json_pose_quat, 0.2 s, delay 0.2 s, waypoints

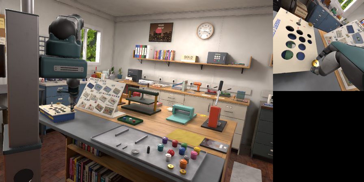R 226 414 79, 0 0 -100, 40 92 0, 17, tips 15 25 124, 15 69 126, 6 43 74. Base. Camera -138 -836 452, 58 80 -16, 82 -57 9
{"arm": {"position": [0.226, 0.414, 0.079], "rotation": [0.000, 0.206, 0.979, 0.000], "gripper": 0.017, "thumb": [0.015, 0.025, 0.124], "index": [0.015, 0.069, 0.126], "middle": [0.006, 0.043, 0.074]}, "base": [0.000, 0.000, 0.000]}

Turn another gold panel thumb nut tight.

{"arm": {"position": [0.208, 0.414, 0.080], "rotation": [0.001, 0.206, 0.979, -0.001], "middle": [0.006, 0.044, 0.074]}, "base": [0.000, 0.000, -0.001]}
